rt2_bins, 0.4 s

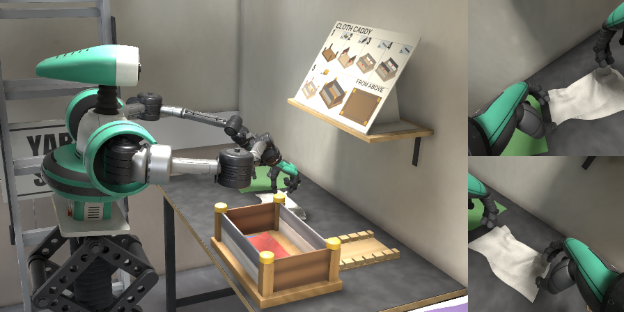R 638 8 904, 0 11 -99, 100 -1 0, 40, tips 15 19 125, 24 74 125, 6 74 126, -10 40 66, -21 39 60. L 638 177 895, 0 -11 -99, -100 0 0, 46, tips 15 -16 125, 24 -77 125, 6 -78 125, -10 -40 66, -22 -39 60. Base. Camera -215 -1569 1660, 37 87 -34, 92 -38 2

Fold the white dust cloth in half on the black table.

0 128 128 128 128 128 128 149 128 128 128 128 128 128 128 128 128 128 128 128 128 128 128 132 129 103 130 128 128 129 128 128 128 128 128 128 128 128 128 128 128 128 128 128 128 128 128 128
